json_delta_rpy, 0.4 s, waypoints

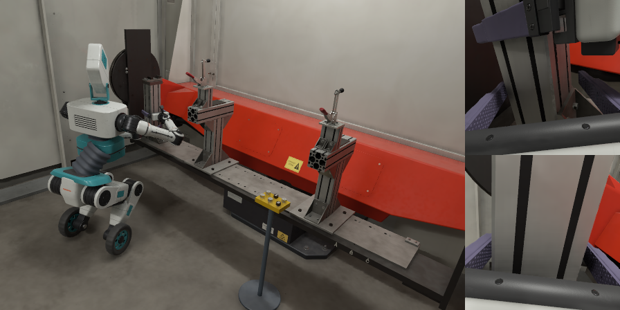R 624 28 221, 49 87 0, 87 -49 0, 128. L 579 -10 127, 98 17 -3, 17 -98 0, 128. Base. Camera -1539 -1501 1043, 85 33 -41, 39 -92 7

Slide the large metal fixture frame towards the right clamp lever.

{"right": {"position": {"x": 36.7, "y": -31.6, "z": 1.8}, "rotation": {"roll": 0.7, "pitch": -0.2, "yaw": -4.7}}, "left": {"position": {"x": 9.3, "y": -29.3, "z": 3.0}, "rotation": {"roll": 0.0, "pitch": 0.0, "yaw": -5.4}}, "base": {"forward": -0.1, "left": 0.2, "turn_left": 0.0}}
